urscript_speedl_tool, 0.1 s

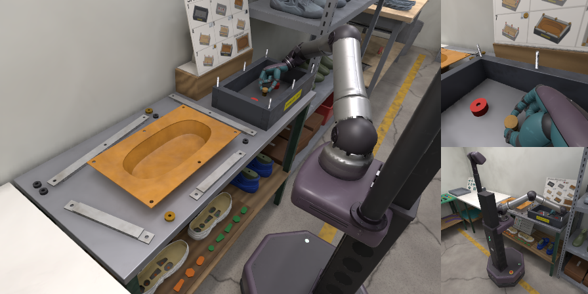R 244 642 1188, -25 74 -62, -93 -2 36, 10, tips 15 30 124, 15 65 125, 6 45 62, -10 43 56, -22 42 51. Base. Camera 1509, 4 64 77, 100 -7 0

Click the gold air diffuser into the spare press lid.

speedl(in_tool([0.000, 0.000, 0.000, 0.00, 0.00, 0.00]), a=5)
rq_move(255)
set_thumb([-0.017, 0.000, 0.003])
set_index([0.007, -0.008, -0.012])
set_middle([0.000, 0.000, 0.000])
set_ring([0.000, 0.000, 0.000])
set_little([0.000, 0.000, 0.000])
set_base([0.000, 0.000, 0.00])
